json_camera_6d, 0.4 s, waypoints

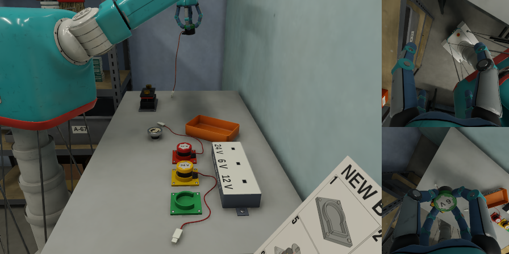R -5 -406 1099, 9 83 55, -14 56 -82, 37, tips 0 -26 122, 25 0 122, 0 25 123, -25 0 122. L -514 -318 1066, -1 90 44, 94 16 -31, 126, tips 0 73 123, 73 0 123, 0 -73 123, -73 0 123. Base. Camera 441, 1 -90 -44
{"right": {"position": [-0.005, -0.406, 1.099], "rotation": [0.986, 0.002, -0.164, -0.137, 0.562, -0.816], "gripper": 0.037, "thumb": [0.000, -0.026, 0.122], "index": [0.025, 0.000, 0.122], "middle": [0.000, 0.025, 0.123], "ring": [-0.025, 0.000, 0.122]}, "left": {"position": [-0.514, -0.318, 1.066], "rotation": [0.347, -0.408, 0.845, 0.938, 0.159, -0.308], "gripper": 0.126, "thumb": [0.000, 0.073, 0.123], "index": [0.073, 0.000, 0.123], "middle": [0.000, -0.073, 0.123], "ring": [-0.073, 0.000, 0.123]}, "base": [0.000, 0.000, 0.000]}

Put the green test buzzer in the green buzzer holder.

{"right": {"position": [-0.004, -0.416, 0.971], "rotation": [0.990, -0.137, -0.032, 0.057, 0.597, -0.801], "gripper": 0.022, "thumb": [0.000, -0.003, 0.111], "index": [-0.007, 0.000, 0.104], "middle": [0.000, -0.008, 0.103], "ring": [0.007, 0.000, 0.104]}, "left": {"position": [-0.514, -0.318, 1.065], "rotation": [0.347, -0.409, 0.844, 0.938, 0.159, -0.308], "gripper": 0.126, "thumb": [0.000, 0.073, 0.123], "index": [0.073, 0.000, 0.123], "middle": [0.000, -0.073, 0.123], "ring": [-0.073, 0.000, 0.123]}, "base": [0.000, 0.000, 0.000]}
